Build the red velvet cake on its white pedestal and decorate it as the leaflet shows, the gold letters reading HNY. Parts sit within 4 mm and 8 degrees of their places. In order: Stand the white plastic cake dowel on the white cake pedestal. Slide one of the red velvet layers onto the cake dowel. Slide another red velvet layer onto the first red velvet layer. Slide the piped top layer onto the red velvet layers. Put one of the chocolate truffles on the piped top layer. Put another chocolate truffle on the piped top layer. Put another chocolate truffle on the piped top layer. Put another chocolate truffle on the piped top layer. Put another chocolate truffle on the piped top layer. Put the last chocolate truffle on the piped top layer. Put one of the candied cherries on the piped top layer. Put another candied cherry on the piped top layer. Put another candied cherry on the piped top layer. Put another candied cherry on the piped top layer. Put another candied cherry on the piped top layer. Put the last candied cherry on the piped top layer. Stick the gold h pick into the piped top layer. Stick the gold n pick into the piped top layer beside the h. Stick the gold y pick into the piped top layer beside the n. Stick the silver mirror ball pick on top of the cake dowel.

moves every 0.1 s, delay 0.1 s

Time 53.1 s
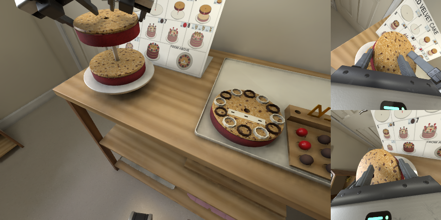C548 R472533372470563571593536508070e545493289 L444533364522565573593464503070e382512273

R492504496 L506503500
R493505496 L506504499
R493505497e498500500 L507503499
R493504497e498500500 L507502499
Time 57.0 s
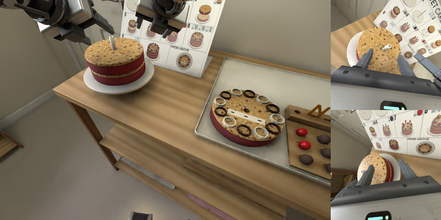C548 R492542365469564571593536508069e563488286 L456542356522565573593464505068e383512275

R552504474498499500500 L551503477498500500500e527479525
R552507474498499500500 L550505477e533478526
R552509474498499500500 L550506477499500500500e537481527
R551511473498499500500e551513473 L550509477498500499500e542484527
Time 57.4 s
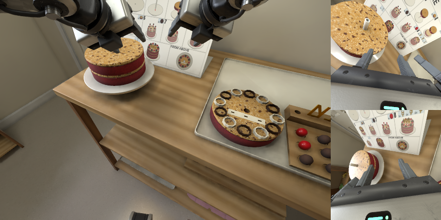C548 R515543353467565569592537509069e585485276 L479544345522567571593464506068e395503286

R551512474498499500500e553523471 L550510477e546486525
R551514474497499500500e552532469 L550512478499499500500e550489523
R550515474e547534465 L549513478499499500500e553492521
R550517475498500499500e543538462 L549515478498500499500e554496517
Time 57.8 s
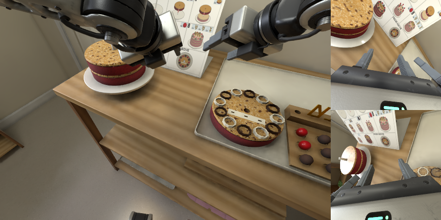C548 R540549340466567566592538509069e613497259 L503549334521568570593463508068e422496300

R550519475498499499500e538543458 L548517477e555500514
R549521475498499500500e532544454 L548518478e557503510
R548521475498499500500 L547519479499500500500e557507507
R545522477 L545520480e553510503
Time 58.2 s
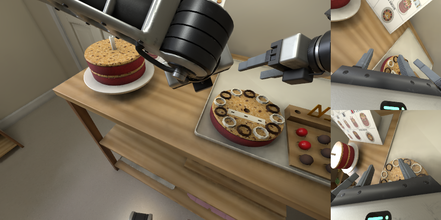C548 R559556330465568564592538509069e625512245 L522556326521569569593463508068e440496304

R541521479498500500500 L540521481499500499500e547512500
R531517484 L530516486499500499500e535510498
R519510491 L519510491
R508506496 L508505496
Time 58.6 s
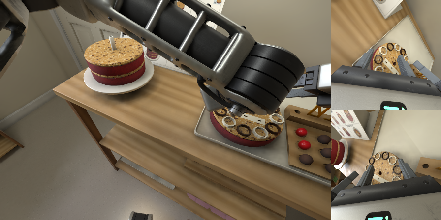C548 R575565322465569563592538509069e630528225 L538564318521570568592462509068e463501304

R503502499
hold
R500500500 L500500500
L500501500
R499504500 L500504500
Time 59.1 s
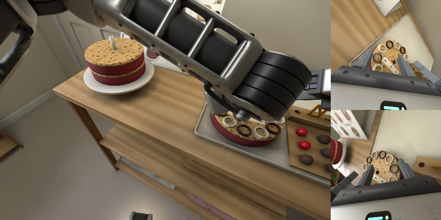C548 R576565322465570563592538509069e630528224 L539565318522570568592462509068e463502304

R499509500 L501509500
R499515499 L501515500
R499519499500499500500 L501520500
R498521500 L501522500
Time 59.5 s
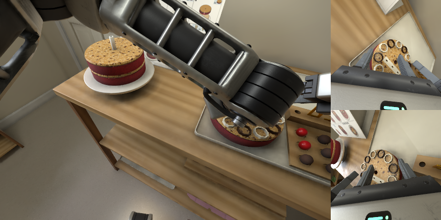C548 R575570322465570563592538509069e630529224 L539570318522570568592462509068e465505305

R498520500 L502520500
R497514499 L504514500
R494508499 L506509500
R492504499 L507504501
